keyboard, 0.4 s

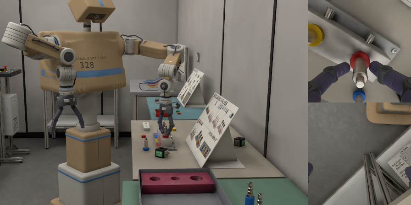R -363 409 1556, 0 100 -1, 71 0 70, 126, tips 0 -74 146, 0 74 147. L 62 497 1836, 0 100 -1, 61 0 -79, 26, tips 0 21 146, 0 -21 147. Base. Camera 1426, 0 19 98, 100 -1 0

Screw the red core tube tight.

L> f2 w1 q38
